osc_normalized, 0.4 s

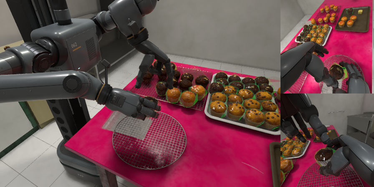R 540 -255 155, 44 57 -69, 87 -45 18, 51, tips 16 11 123, 27 81 124, 6 76 125, -13 41 62. L 550 -223 230, 0 -34 -94, -79 -58 21, 90, tips 17 6 123, 28 -100 125, 6 -100 125, -13 -40 66. Camera 669 -652 509, -30 76 -58, 94 34 -3

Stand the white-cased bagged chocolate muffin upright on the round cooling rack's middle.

[-0.001, 0.016, -0.312, 0.153, -0.105, 0.040, 0.23, 0.000, 0.000, 0.000, 0.000, 0.000, 0.000, 0.000, 0.000, 0.000, 0.000, 0.000, 0.000, 0.186, 0.239, 0.043, 0.000, 0.000, 0.000, -0.89, 0.000, 0.000, 0.000, 0.000, 0.000, 0.000, 0.000, 0.000, 0.000, 0.000, 0.000, 0.000]
